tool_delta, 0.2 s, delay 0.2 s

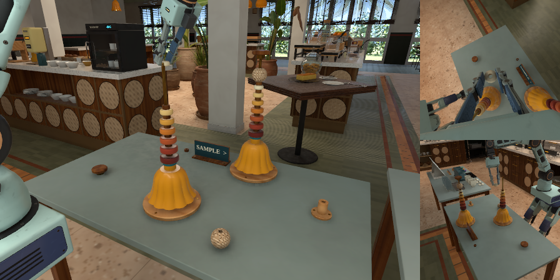R -142 72 871, -40 84 37, 67 -1 74, 32. Base. Camera 524, 0 38 93, 100 0 0

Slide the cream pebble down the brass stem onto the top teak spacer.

R453435425506499492491 B500500500
